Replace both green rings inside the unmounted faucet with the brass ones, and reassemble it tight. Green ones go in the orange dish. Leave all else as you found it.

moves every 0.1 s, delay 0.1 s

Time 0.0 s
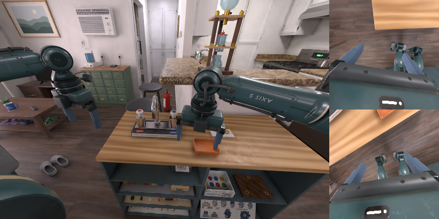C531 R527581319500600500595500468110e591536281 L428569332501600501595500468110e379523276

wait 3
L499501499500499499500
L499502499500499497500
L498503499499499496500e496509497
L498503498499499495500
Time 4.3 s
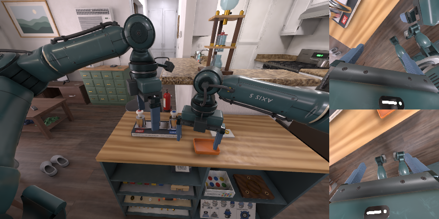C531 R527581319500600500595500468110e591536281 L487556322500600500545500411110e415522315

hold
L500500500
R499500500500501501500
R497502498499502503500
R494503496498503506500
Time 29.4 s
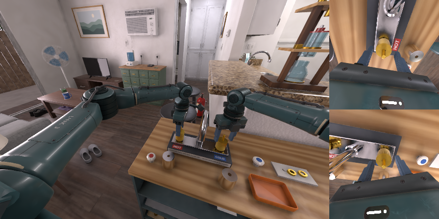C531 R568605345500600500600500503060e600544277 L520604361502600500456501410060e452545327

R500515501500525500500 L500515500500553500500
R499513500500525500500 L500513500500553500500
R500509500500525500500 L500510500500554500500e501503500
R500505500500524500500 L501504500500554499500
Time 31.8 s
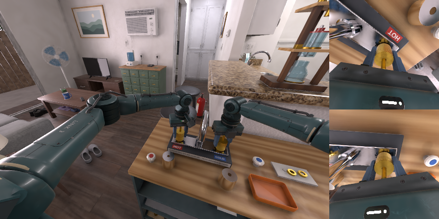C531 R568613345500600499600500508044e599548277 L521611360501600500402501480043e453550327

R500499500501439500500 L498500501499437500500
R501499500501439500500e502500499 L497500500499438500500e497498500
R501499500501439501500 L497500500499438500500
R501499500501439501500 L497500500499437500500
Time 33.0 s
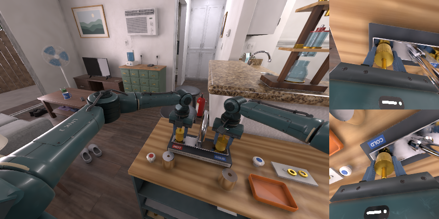C531 R568613345500600499409501542044e599549277 L521611361501600501595499470043e454548326

R500499501502463501500 L498500496499462500500
L498500496499484500500
R500499501501498501500
hold
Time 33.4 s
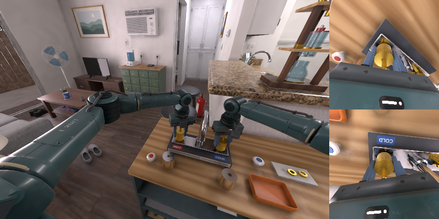C531 R568613345501600499400501499044e599550277 L520611361501600501599499515043e453548326

hold
R500499500500500500500 L500500500500500500500
hold
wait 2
R500499500500500500514 L500500499500500500515
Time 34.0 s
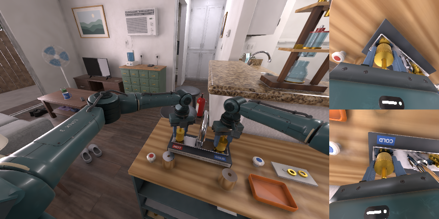C531 R568613345501600499400501499044e599550278 L521611361501600501599499515043e454548327

hold
R500500499
hold
R500501500500502500500 L500500500500502500500
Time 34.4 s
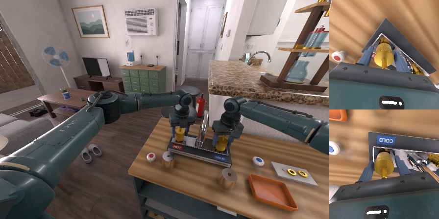C531 R568613345501600499400501499058e599550278 L521611361501600501599499515058e454548327

R499500501501520501500 L500500499499520499500
R499500501501543501500 L500500498499543499500
R500500501500558501500e501500499 L500500498500557500500e499500500
R500501500499561501500 L500500499501561500500
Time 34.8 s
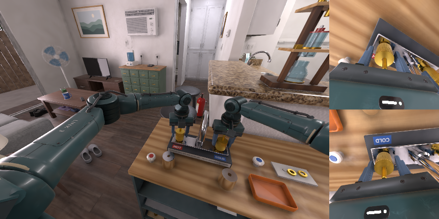C531 R568613345500600500404500528058e599550277 L520611361502600500599498486058e453549327

R500500500499561500500 L500500500500561500500
R500500500499561500500e500497500 L500500500500561500500e501501500
R500500500500561500500 L500500500500561500500
R500500500500561500500 L500500500500562500500
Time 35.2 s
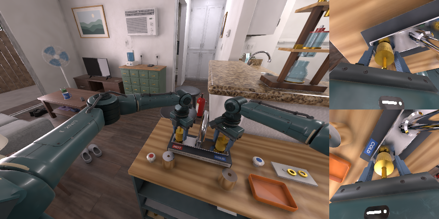C531 R568613345499600500460500592058e599550277 L520611361501600500553499415058e453549327

R500500500499561500500 L500500500500562500500e501500500
R500500500499561501500 L500500500500561499500
R500500500499561501500 L500500500500561499500
R500500500499561500500e500498500 L500501500501561500500e498499499
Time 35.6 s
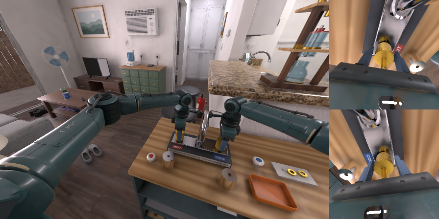C531 R568613345500600500544500590058e599550277 L521611361501600500468500405058e453550327

R500500500499561500500 L501500500501561500500
R500500500500562500500 L500499500500561500500
R500500499499562500500e499499501 L500500500500561500500e500500500
R500500500499561500500 L500500500500561499500
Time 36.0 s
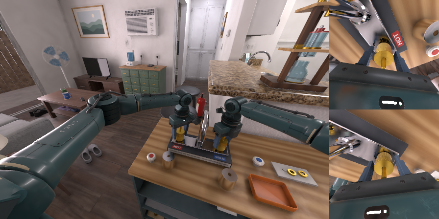C531 R568613345500600500597500523058e599550277 L521611361501600500407501464058e453550327

R500499500500561500500 L500500500500561499500
R500500500500560501460e501498499 L499501500500560500460e499501500
R500500500500541501460 L500500500501542500460
R500500500500518500460 L500499500500518500460
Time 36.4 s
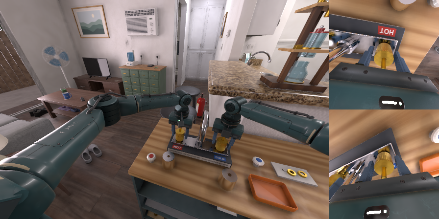C531 R568613345500600500580500440054e599550277 L520612361501600500412501548053e453551327

R500500500500504500460 L500500500500504500460
R500500500500498500490 L500500500500499500490
R500500500500480501490 L500499500500480500490
R500500500500457501490 L500499500500456500490e499498500
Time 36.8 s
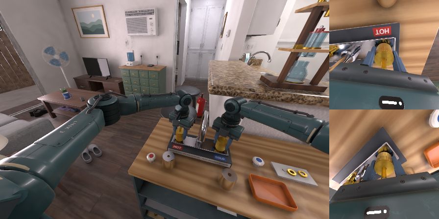C531 R568613345500600500570500429043e599549277 L520611361501600500421501561044e453550327

R500500500501443500500 L500499500500442500500
R500500500501439500500e500500501 L500499500500439500500
R500500500501439500500 L500499500500439500500
R500500500501439500500 L499499501500439500500e499498500
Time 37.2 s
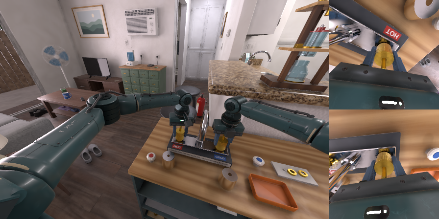C531 R568612345500600500600500493043e599549277 L521611360501600500400501493044e453550326

R500500500501438500500e500499501 L499499500499438500500
R500500500501438500500 L499499500499439500500
R500500500501439500500 L499499500499439500500
R500500500501439500500 L499499500499438500500e499497500
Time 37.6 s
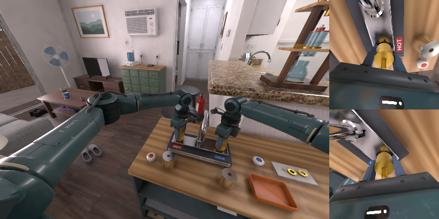C531 R568612345500600500569501572043e599549277 L521611361501600501441501419044e453549326

R500500500501439500500e501499499 L498499500499438500500
R500500500501438500500 L498499499499438500500
R500500500502439500500 L498499499499439500500
R500500501502438500500e502499498 L498499499499438500500
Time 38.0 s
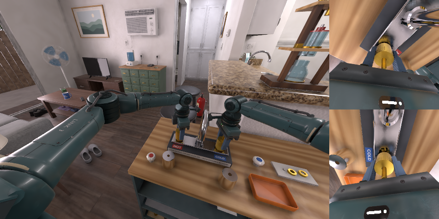C531 R568612345500600499490501599043e599549277 L521611361501600501524501403044e453548326

R500500501502438500500 L498499499499439500500
R500500501502439500500 L499499498499439500500
R500500501502439501500 L499499498499439500500e499499500
R500500501501440501500 L499499498499440500500
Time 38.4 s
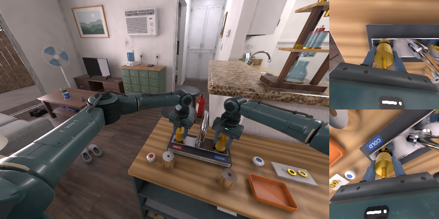C531 R568613345500600499417501555043e599550277 L521611361501600501590500457044e453549326

R500500501501458501500 L499499498499458499500
R500500501501482501500 L499499498499482499500
R500500501501496501500
hold
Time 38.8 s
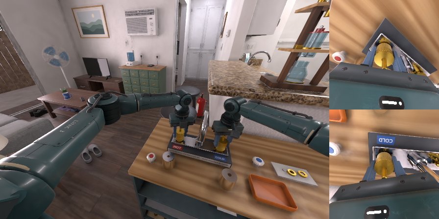C531 R568613345501600499400501500043e599551277 L520611361501600501599499513044e453549326

R500500500500500500500 L500500500500500500500
hold
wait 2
R500500500500501500515 L500500500500500500514
hold
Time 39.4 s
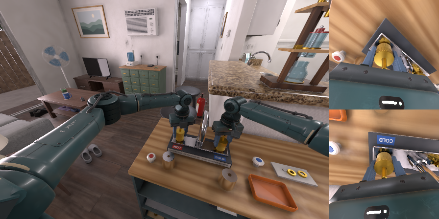C531 R568613345501600499400501499043e599551277 L521611361501600501599499515044e454549327

R500500500500500500500
hold
L500500500500501500500
R499500500501516501500 L500500499499516499500
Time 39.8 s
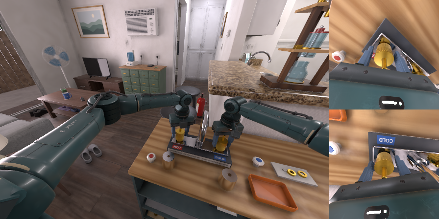C531 R568613345501600499400501499058e599551277 L521611361501600501599499515058e454549327

R499500500501539501500 L500500499499539499500
R500500500500556501500 L500500499500555500500
R500500500499561500500e499497501 L500500499500560500500e501499500
R500500500499561500500 L500500500500561500500
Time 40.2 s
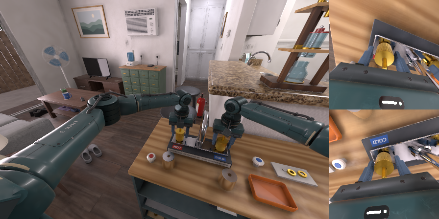C531 R568613345500600500410499544058e599552277 L521611361501600500595499469058e453550327

R500499501499561500500 L500499500500561499500
R500500500499561501500 L500500500500561499500e499500500
R500500500500561500500 L500500500501562500500
R500500500500561500500 L500500500501562500500
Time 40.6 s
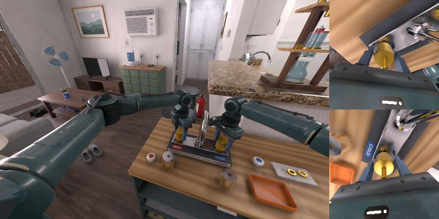C531 R568613345499600500476500597058e599551277 L521611361502600500537499407058e453550327

R500500500499561500500e500498500 L501500500500561500500e501501499
R500501500499561501500 L500500500500561500500
R500500500499561500500 L500500500500561500500e501498500
R500500500499562500500 L499500500500561500500
